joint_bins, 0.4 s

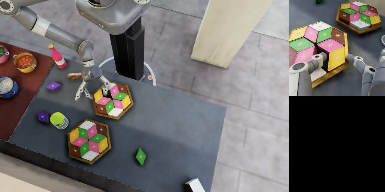R joints 36 86 18 136 -22 -59 43, 361 158 850, 43 58 -69, 81 -58 1, 59, tips 0 -42 176, 30 123 159, 0 40 178, -30 123 159. Torso joints 971. Camera 628 681 2034, -33 -23 -92, -60 80 2

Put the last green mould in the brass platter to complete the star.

126 119 131 136 134 127 129 101 128 128 128 128 129 127 128 128 128 128 129 126 127
